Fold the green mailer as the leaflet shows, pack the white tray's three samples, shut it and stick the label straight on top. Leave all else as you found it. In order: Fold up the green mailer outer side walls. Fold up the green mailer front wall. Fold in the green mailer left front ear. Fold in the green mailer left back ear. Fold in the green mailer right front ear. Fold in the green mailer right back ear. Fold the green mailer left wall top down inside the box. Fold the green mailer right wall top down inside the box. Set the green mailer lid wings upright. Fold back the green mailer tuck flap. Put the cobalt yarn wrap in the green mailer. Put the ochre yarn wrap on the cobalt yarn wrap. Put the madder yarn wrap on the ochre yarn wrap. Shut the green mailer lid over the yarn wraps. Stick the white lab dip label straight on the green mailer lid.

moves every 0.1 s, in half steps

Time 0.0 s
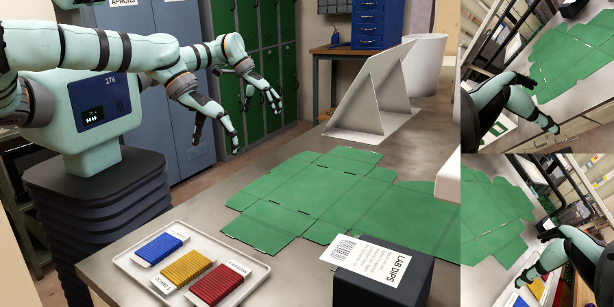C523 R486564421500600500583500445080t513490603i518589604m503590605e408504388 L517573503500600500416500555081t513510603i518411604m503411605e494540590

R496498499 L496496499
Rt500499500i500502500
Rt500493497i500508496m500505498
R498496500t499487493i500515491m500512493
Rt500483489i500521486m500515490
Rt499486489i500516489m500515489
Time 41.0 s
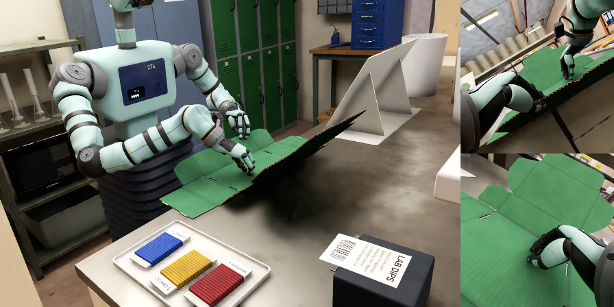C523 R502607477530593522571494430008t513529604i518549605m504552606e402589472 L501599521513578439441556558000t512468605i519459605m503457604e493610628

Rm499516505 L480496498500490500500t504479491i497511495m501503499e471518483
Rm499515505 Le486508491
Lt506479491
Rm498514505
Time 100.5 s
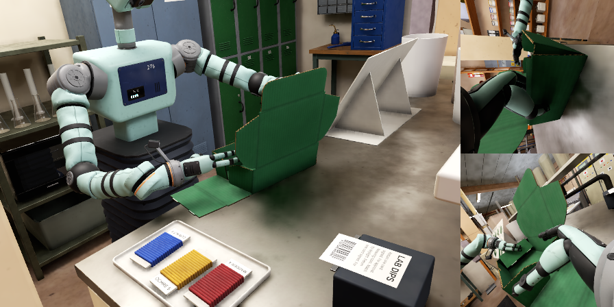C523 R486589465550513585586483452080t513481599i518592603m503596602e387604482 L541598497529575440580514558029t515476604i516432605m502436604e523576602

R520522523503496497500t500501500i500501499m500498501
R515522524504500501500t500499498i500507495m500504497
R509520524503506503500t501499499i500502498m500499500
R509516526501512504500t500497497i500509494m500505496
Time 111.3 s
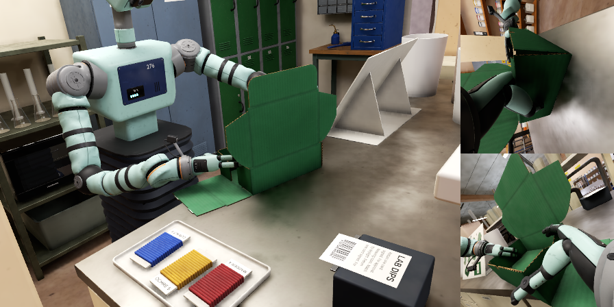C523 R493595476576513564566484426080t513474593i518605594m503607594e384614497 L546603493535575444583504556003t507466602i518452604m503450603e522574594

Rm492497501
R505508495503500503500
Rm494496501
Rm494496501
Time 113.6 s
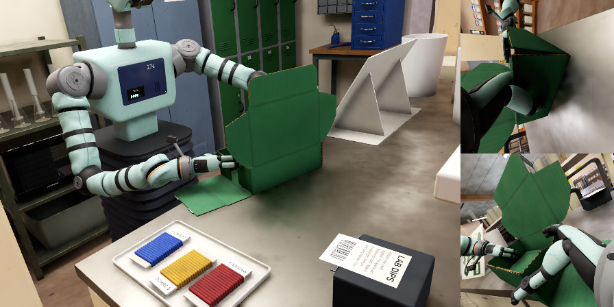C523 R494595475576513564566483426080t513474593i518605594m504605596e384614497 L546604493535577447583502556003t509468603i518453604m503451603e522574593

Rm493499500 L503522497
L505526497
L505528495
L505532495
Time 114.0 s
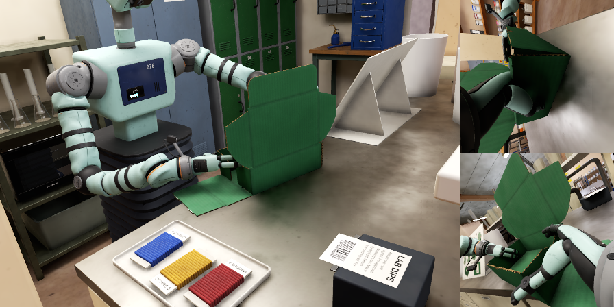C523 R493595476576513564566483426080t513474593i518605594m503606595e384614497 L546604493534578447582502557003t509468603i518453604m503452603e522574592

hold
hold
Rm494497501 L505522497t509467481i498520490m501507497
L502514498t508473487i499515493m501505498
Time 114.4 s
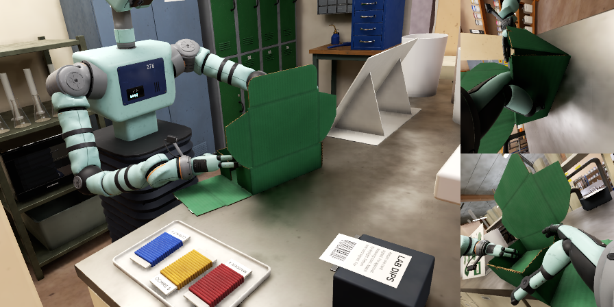C523 R494595476576513564566483426080t513474593i518605594m504606595e384614497 L546604493534578448582502557003t509468603i518453604m503451603e522574592

L500514500t507479491i499512495m501503499
L500514500t506483493i499510496m500502499
Lt505485494i499508497m500501499
Lt505487496i499507498m500501500
Rm493498501 Lt505488496i499506498m500501500
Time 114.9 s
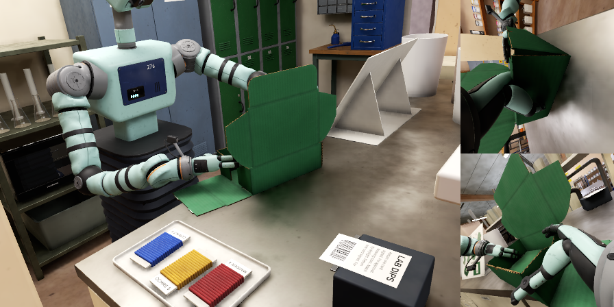C523 R494595475576513564566483426080t513474593i518605594m504605595e383614497 L546604493535577447583502556005t509469603i518452605m504450604e522574593

R502508498507502504500t500502501i500498501m497499500 Lt505489497i499505498m500500501
R505510497513506507500t500508505i500493504m499497502 Lt504490497
R508512493514508509500t500506504i500495503m499498501
R506510491511506506500t500504503i500498501 L502514498i500504499
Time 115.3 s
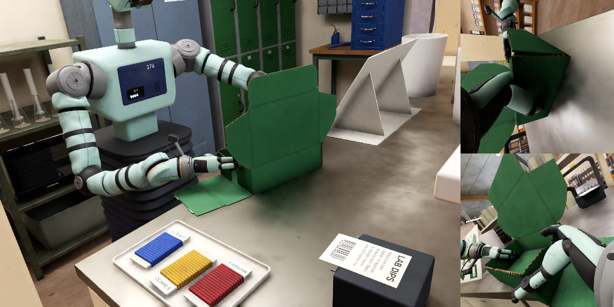C523 R494595475578513562563488423080t512476595i519600597m510603596e384614498 L546604493534577447583502556006t509469604i517452604m504450605e522574593

R506508491
R506508491507502504500t501503502i499499500m494499501 Lt504490497
R506510489507502504500t501505503 Lt504491497m500500499
Ri499499501
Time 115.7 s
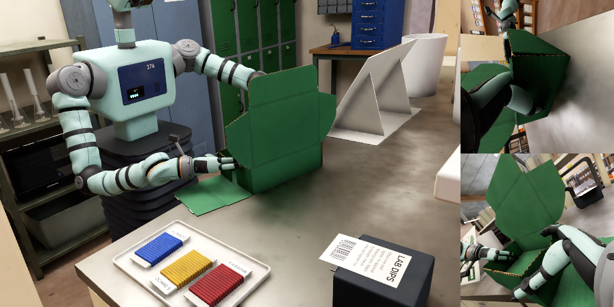C523 R494595474578512561562489422080t513476596i519598597m511601597e384614497 L546604493534577447583502556006t509469604i517452605m504450604e522574593

Rm493499501
hold
Rt500505502i498499501m493499501
Lt505485495i500508497m500502500
Rt500505503i498499501m493499502 L502512498t506477490i500513494m500505498
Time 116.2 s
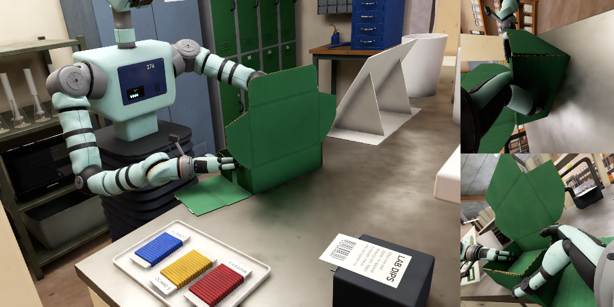C523 R494595474579512561562489422080t513479597i519597599m511600598e384614498 L546604493534577447583502556006t509469604i517452605m504450604e522574593

L500510498t503487495i500507497m500502499
Rt500506503i498498501m493498502 L500508498t500499500i499500500m500499500
Rt501508503i498497501m493497501 L500506498t500501500i499499500
L500504498t500502500i499498500m500498500
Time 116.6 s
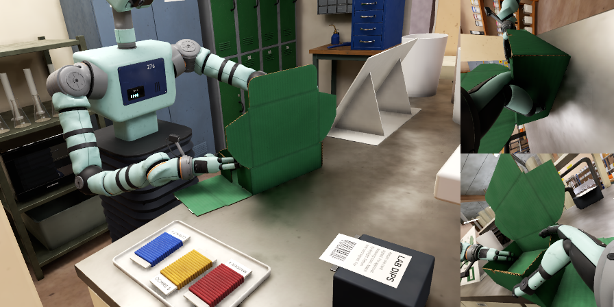C523 R495595473579513561562489422080t512480598i519595600m511599599e384614497 L546604493535577447583502556007t509470604i517451605m504450604e522574593

Rt501509503i498497501m493497501 Li500498500m500497500
Rt500508504i498497502 L500504498t500501500m500498500
Rt500509504i498496502m493497502 L500504498498500500500
Rt500510504i499496502m493497502 Lm500501500
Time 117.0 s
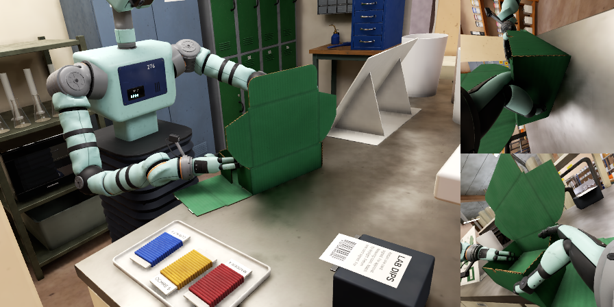C523 R495595473579513561562489422080t512483599i519592602m511597600e384614497 L545604493534577446583502556012t509472604i517449605m503447604e522574593

Rt501512504i499495501m493495502 Lm500502500
Rt501514504i499495501m493494502 Lt500499500i500502500m500503500
Rt501511504i499497501m493494503 L502508498m500502500
Rt501511504i499497502m492492505 Lt504499500i500499500m500498501
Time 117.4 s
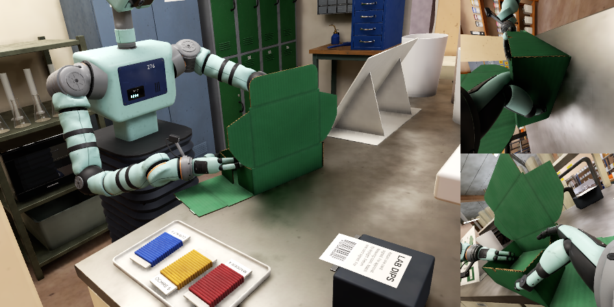C523 R495595473579512561562489422080t512487601i518586603m511597600e384614497 L546604493535577446583502556012t508473604i517449605m503449604e522574593

Rt500507502i500500501m492493504 L502508500t505489497i500504498m500499500
Rt501505502i500502501 Lt506479493i500511496m500504499
Rt501504501i500503499m492494502 Lt505473488i499516493m500507497
R504508499t501502501i500503499 Li499513494
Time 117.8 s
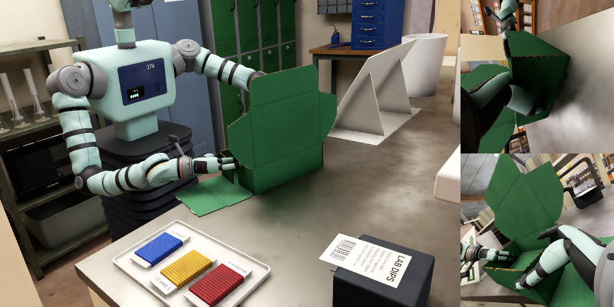C523 R494595473578512561562489422080t512486601i518587605m511597602e384614497 L546604493535577447583501556005t511470604i517454603m503452603e522574593

Rm492495503 Lt504474488i500511495m500504498
Rt501502501i500503499 L498510498
L498514498
Rt501502500m492494502 L500520498i498510496
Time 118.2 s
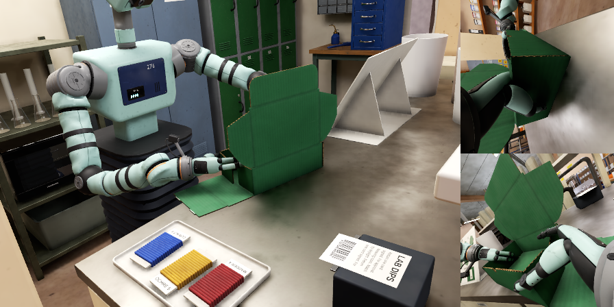C523 R494595473578512561562489422080t512485601i518589604m512598602e384614497 L546604493535577447582501557004t510470604i519454603m503453603e522574593

L501524496t505475489i498511496
Ri500502499 L501526496
hold
L503526497
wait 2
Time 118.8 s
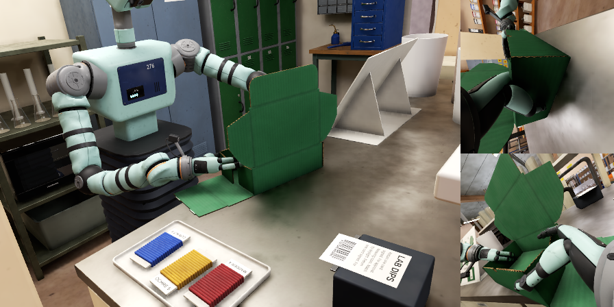C523 R494595473579512561562489422080t512487601i518589603m511598602e384614497 L546605493535578448582501557004t510470604i518455604m503453603e522574592

L503516497491510504500
L505508497488514510500
L506508499485516513500
L506508499485518513500t505474488i499511494
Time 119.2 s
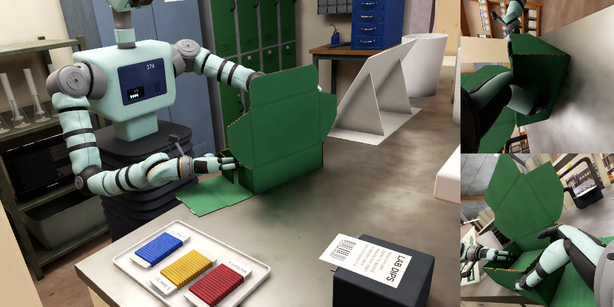C523 R495595473579512561562489422080t512486601i518589603m511598602e384614497 L546604493528577443585508552004t511471604i518455604m503453603e522574591

L506514499488514508500
L506520499i499510495
L506524499
L506528499
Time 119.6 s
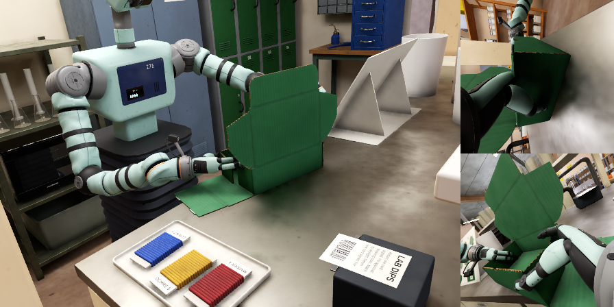C523 R494595473579512561562489422080t513487601i519589603m511597602e384614497 L546604493523577441586512550005t512471604i517455604m503453603e521574589

L507532497
Rm493495502 L507536497
Rt500499500i499503499m493497501
Rt500496498i499506497m493499499
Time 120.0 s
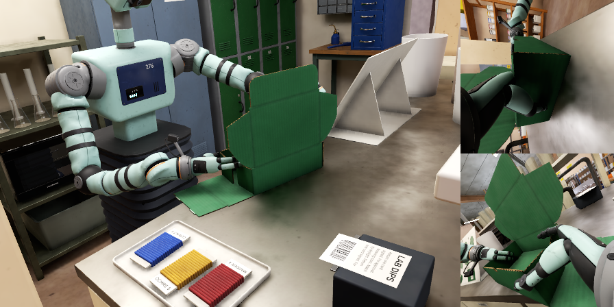C523 R494595473579512561562489422080t513487601i518590603m510598602e384614497 L546604493523578442586512550005t511471604i517455603m503454602e521574589

L509536498
Ri499505497m496498500
Rm495497501
Rt500499500m494496502
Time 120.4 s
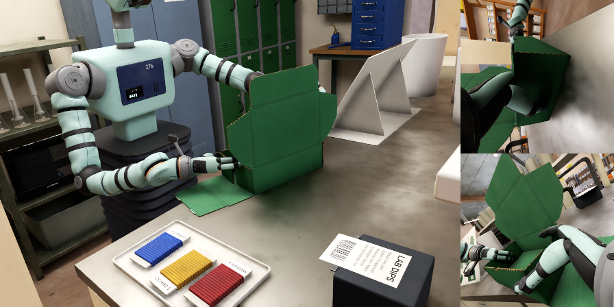C523 R494595473579512561562489422080t513483599i519594601m510600600e384614497 L546604493523578442586512550004t511471604i517455604m503454602e521574589

Rt500498499i499504498m493497501 L507534497492506500500t504477490i500508496m500501500
R511508498503502503500m492497501 L507526497493504496500t504479492i500506497
R511506498502502500500t500498499i499505498m491498501 L505520497495500493500t502487496i500504498
R509506498500500500500 L505512497496498491500t500498500i499501500m500501500
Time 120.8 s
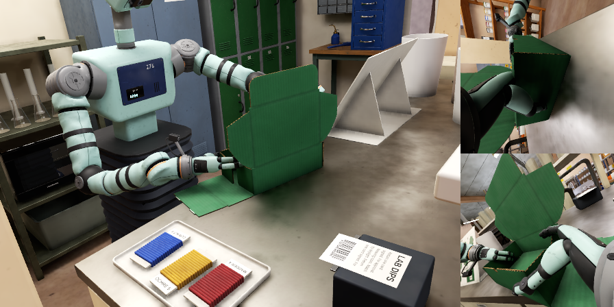C523 R495595474579512560561488422080t513481598i518597600m509599600e384614498 L546604493526579444585509552005t511471604i518454604m503453603e521574590

R506504499500500500500t500497499i499504498m491500499 L503508497496498491500t500502500i499501499m500500499
R504502499500500498500t500498499m490500499 L501504496t500503500i499500499m500500499
R502502498i500501499m490501498 Lt500503499i500500499m500499499
R500504498502500500500m490501498 L500504498t500503500i500499500m500498500
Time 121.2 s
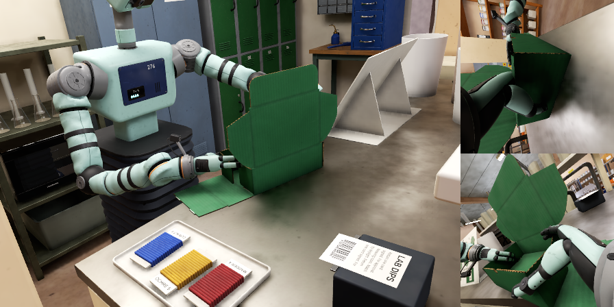C523 R496594474579512560561485422080t513479597i518600598m504598600e385614498 L546604493529577444585506553009t511473604i517452604m503451603e522574591

Rm490502499 L500504498
Rm492501500
hold
R500504498t499499499i500502499m493501499 Lm500501500
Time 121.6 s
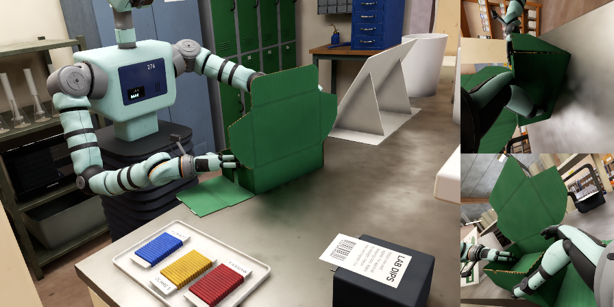C523 R496594474579512559561484422080t513478597i518600598m502602598e384614498 L546604493529577443585506553013t511475604i517450604m503449603e522574592

R502502500500500498500t499498498 Lm500502500
R502500500497500495500t499497497i500502498m494502497 Li500501499
R502496500497498497500
R502494500497498497500t499499499i500501499m498500499 Li500501499
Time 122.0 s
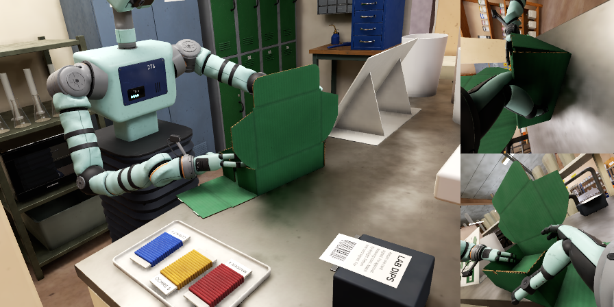C523 R496593474579512560561479423080t512474593i518602596m497604596e385614498 L546604492530577443585506553013t511476604i517451604m503451603e522574592

Rm502501499
Rt501504503i500497502m506498501 Li500501500
Rm506498501
Rt501504502 Lt502496499i500496501m500497502
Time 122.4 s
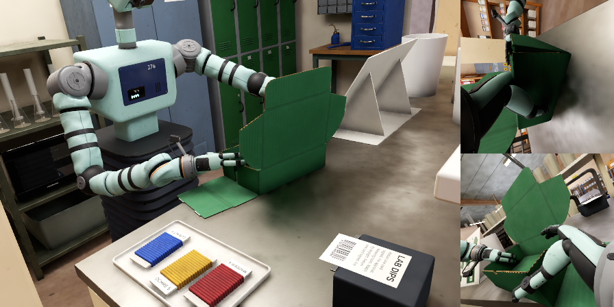C523 R496593474579512560561478424080t512476595i518600597m502603596e385614498 L546604492530577443585506553013t511477604i517451604m503451603e522574592

Rt501504502i500498501m502498501 Lt503483495i500504499m501501500
Rt501500500i500503498m501501501 L500502502t504472489i500512495m501505498
Lt504468485i499518492m501509496
Rm500501500 Lt504471486i499514494m500506497
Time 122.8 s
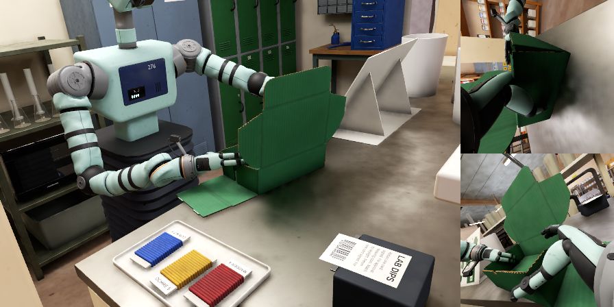C523 R496593474579512560561479424080t514476595i518602596m503603597e385614498 L547604492530577444584506553004t512471603i516455602m504454602e522574592

Rt499500500 Lt504473488i500510496m500504499
Lt504476490i502508497m500503499
Rt498500500
Lt504472486i499512494m500505498
Rt498500500 Lt504469485i499514494m500508497
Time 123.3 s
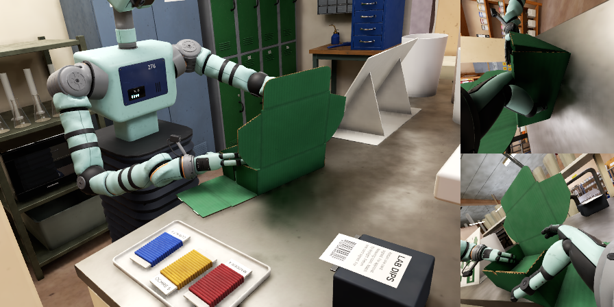C523 R496593474579512560561479423080t513476595i518602596m503603597e385614498 L547604492530577444584506554004t512471604i518455603m504454603e522574592

Li499514493
Rt498500500
Lt505469484
hold
L498506500
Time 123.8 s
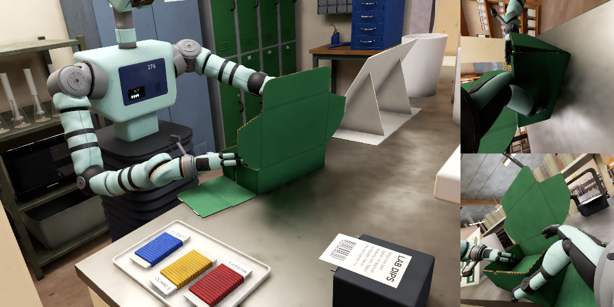C523 R496593474579512560561479423080t513476595i518602596m503603597e385614498 L547604492530577444584506553004t512471604i516455603m504455603e522574592

L498512500
L498518498
L498522498
L499526496
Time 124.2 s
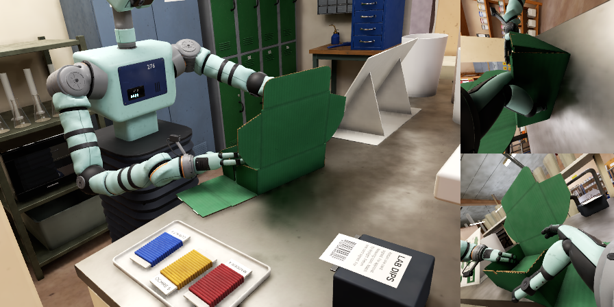C523 R496593474579512560561478424080t512476595i518602596m503603597e385614498 L547604492530577444584506554004t511471604i516456603m504455603e522574591

Rt501500500 L501532496
R502500498 L501532496
hold
hold
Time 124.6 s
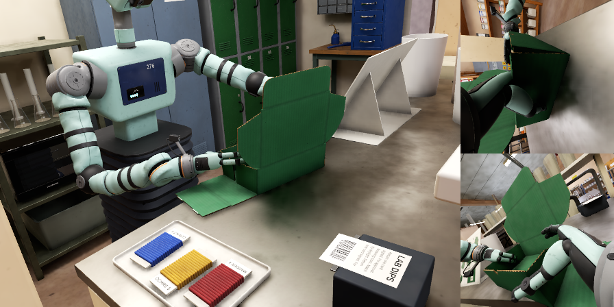C523 R496593474579512560561478424080t513476595i518602596m503603597e385614498 L547604493530578445584506554003t510471604i516456603m503455603e521574590

hold
hold
R505500497
R508500493
hold
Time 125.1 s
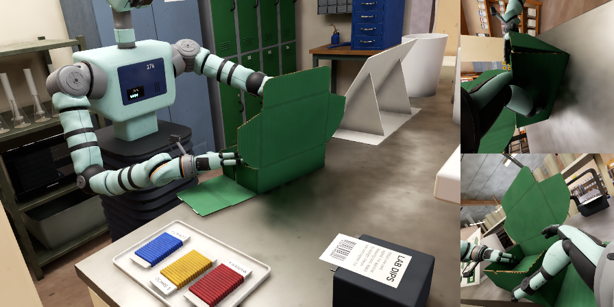C523 R496593474579512560561478424080t513476595i518602596m503603597e385614498 L547604493530578445584506554003t510471604i516456603m503455603e521574591

hold
hold
R510506492505500503500i500501500m500501500 Lt506470486i500512495m500506498
R513512487510498508500i500499501m500499501 Lt506474489i500509496m500505498
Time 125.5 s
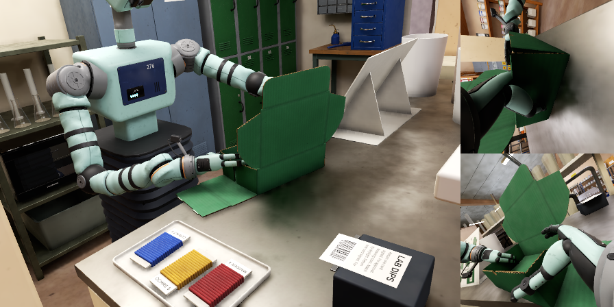C523 R497594473579512560561481423080t513476595i518603596m504603597e386614497 L547604493530578445584506554004t509471604i515455603m503455603e521574590

R511510486508498508500t499504502 Lt506476491i501508497m501504499
R509510488507498506500t500506503i500497501m499498500 Lt506478491i502507497m501503498
R508510490509498506500 Lt505479492i501506498m501503499
R508512490508498508500t500506503i500498501m496499500 Lt505480493i500505498m500502499
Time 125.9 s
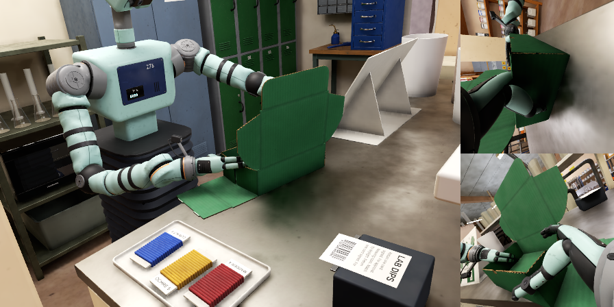C523 R497595472578512561562486423080t512478596i519600597m509599598e386613495 L546604493531578445584506554004t509472604i517455603m504455604e521574590

R506510491507498506500 Lt505481493
Lt505481494i500504498
Rt500504502i499499500
Ri499498501m495500501 Lt505482494m500502499
R510510494t500503502
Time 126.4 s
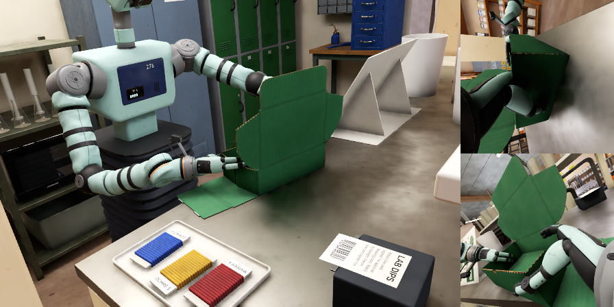C523 R497595472578513561563487423080t512481598i519599598m509598599e386612495 L546605493530578445584505554005t509472604i517455603m504455604e521574590

hold
Rt501504502i499499501m494500500
Rt501504502i499499501
R505506495505498505500m494500500
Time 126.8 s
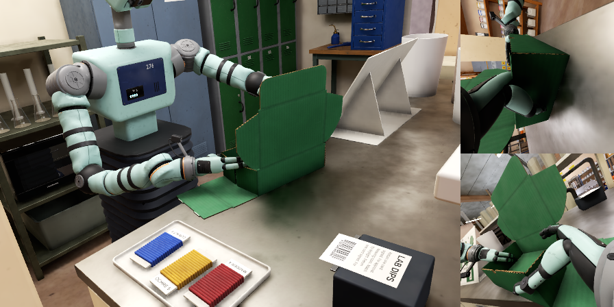C523 R497595472578513561563487423080t512482599i519597599m509597600e386612495 L546605493530578445584505554005t509472604i517455603m504455604e521574590

R498488498497500516500t501504502i499498501m495500501
R491472496488504526500m495500501
R488470489483506529500t500503501i499498501m498499501
R486474481481506529500t500504501i500497501m499498501
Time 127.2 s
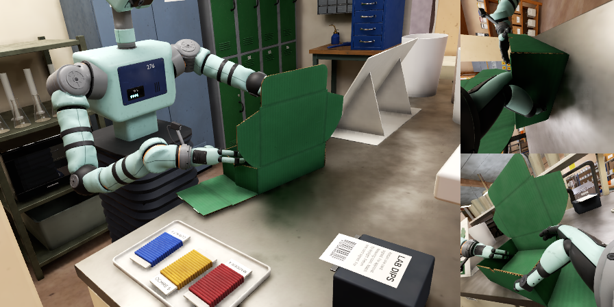C523 R494591471576530557562490422080t513486601i518595600m504597601e384610489 L547605493530578445584506554005t509472604i517455603m504454604e522574591

R485482474482506527500t500505502m500498501
R491490477486504519500t500499501i500499502m500497503
R499496487494502509500i500500501m500497503
Ri500498502
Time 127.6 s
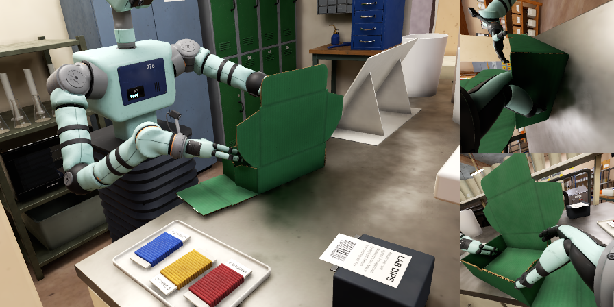C523 R491588467573546551561491421080t513487602i518594602m504594603e384606484 L547605493530578445584506554005t509472604i517455603m504454604e521574591

hold
L502500498500500500500
hold
L501504496
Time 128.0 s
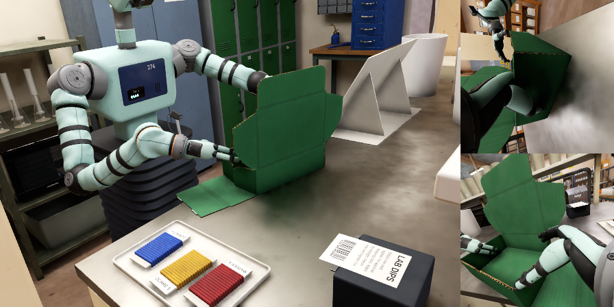C523 R492589466573546551561491421080t513486602i518592603m504592604e384606484 L547604492530579447583505555005t510470604i518454604m504453604e522573590

Lt504486495
R495496503
Rt500506502i500495502m500495501
Rt500511502i500490502m500489501
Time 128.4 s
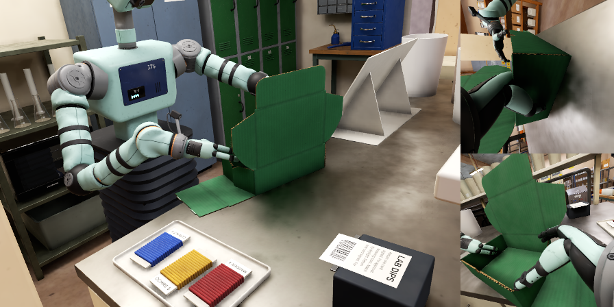C523 R492589467573546551561491421080t513487602i518591603m504592604e384606484 L547604492530578446584505554005t509470604i518453604m504452604e522574591

Rt500512502i500489502m500488501 Lm500505498
R498498502i500491501m500488500
Rt500506500i500490500m500488500
R498498502498500502500t500509500i500488500m500488500
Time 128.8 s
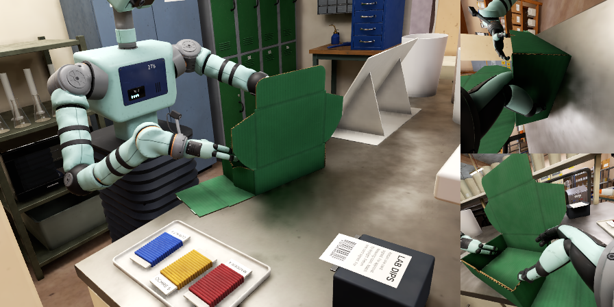C523 R492589467573546551561491421065t513500604i518578605m504576605e383606484 L547604492530578446584505554005t509470604i518453604m503453604e522574591

Rt500512500i500488500m500489500
R497496503t500511500i500495500m500495500
Rt500506500i500496500m500498500
Rt500501500i500501500m500502500
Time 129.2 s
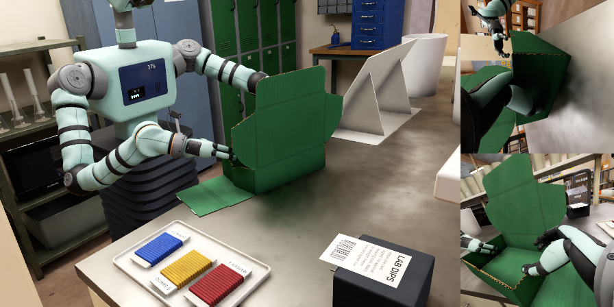C523 R491588467572547550561491421043t513511605i518567605m504567605e383606484 L547604492530578446584505554005t509470604i518453604m503453604e522574591

Rt500495500i500505500m500506500
R500496502
R498496502498500500500m500503500
Rt500494500i500506500m500505500
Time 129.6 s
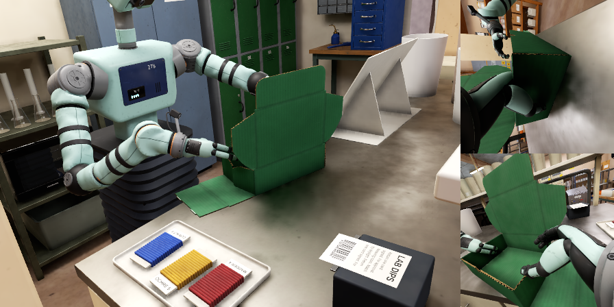C523 R491588467572547550561490421052t513507605i518572605m504572605e383606483 L547604492530578446584505554005t509470604i518453604m503453604e522574591

Rt500496500i500504500m500503500
Rt500492500i500507500m500508500
R498496502500502502500t500496500i500503500m500503500
Rt500492500i500507500m500507500
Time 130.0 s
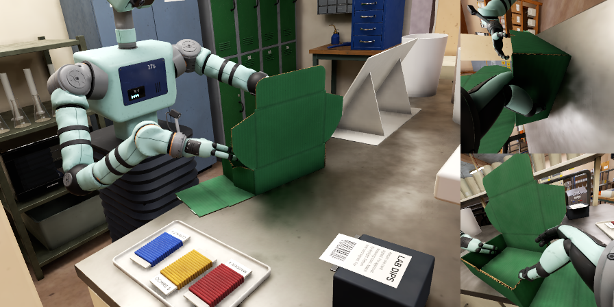C523 R491588467572548549560490421065t513500605i518579606m504579605e383606483 L547604492530578446584505554005t509470604i518454604m503453604e522574591

R497496503498500500500t500496500i500503500m500504500
Rt500492499i500508499m500508500
Rt500496500i500504500m500504500
Rt500492498i500508498m500508499
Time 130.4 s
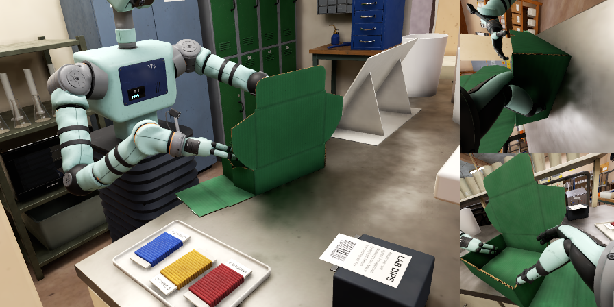C523 R491588467573548549560489421080t512493604i518587605m504585605e383606484 L547604492530578446584505554005t509470604i518454604m503453604e522574591

R497496497497500503500t500498500i500501500m500503500
R491494486491504512500
R489492475486506519500t500504501i500495501m500495500
R490492473486504519500t500505501i500498500m500499500
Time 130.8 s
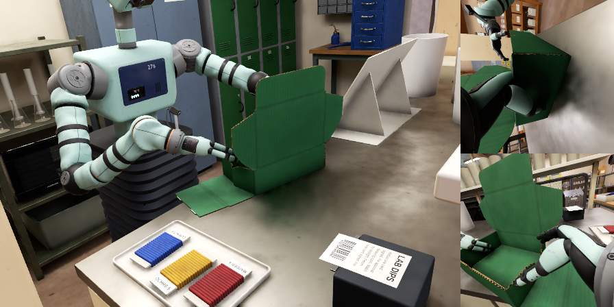C523 R489588464569557544559490420080t513491604i518587605m504588605e383603480 L547604492530578446584505554005t509470604i518454604m503453604e522574591

R491494476486504519500t500514503i500494502m500496501
R493494478486504517500t500505500i500497500m500497500
R494496480486504517500t500504500i500495500m500494500
R496498483488504518500i500496499
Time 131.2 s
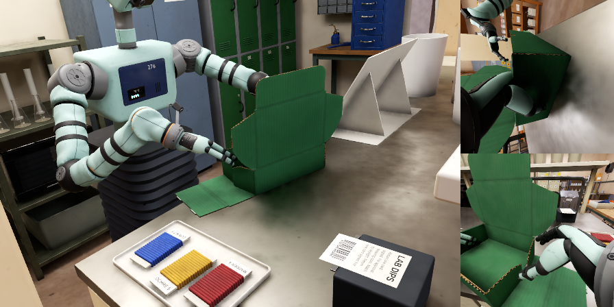C523 R487587458562570536559490420070t513500605i518581607m504583605e384598475 L547604492530578446584505554005t509470604i518454604m503453604e522574591

R496500483488504516500t500502500i500494499m500493500
R499500485489504514500t500503500i500494499m500495500
R500500490489504512500t500507500i500494500m500492500
R502502492491504512500t500509500i500496500m500495500
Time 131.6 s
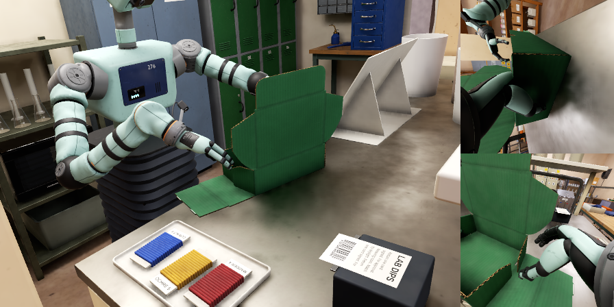C523 R487588454554579528557489419059t513503605i518574605m504576605e386595472 L547604492530578446584505554005t509470604i518454604m503453604e522574591

R504504493492502510500t500510500i500495500m500492500 Lt503487496m501506497
R507504495492502508500t500508500m500495500
R507506497494502509500i500492500m500492500
R508506500494502509500i500495500
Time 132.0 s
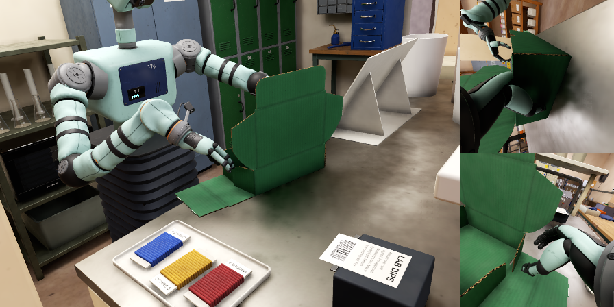C523 R488590453548585522557489418043t513513605i518568605m504568605e389593471 L547604492530578446584506554005t509471604i518454604m504453604e522574591

R510506500494502509500t500506500i500492500m500492500
R510508500494502507500t500504500
R509508498494502507500t500507500i500491500m500492500
R511510498495502505500i500495500
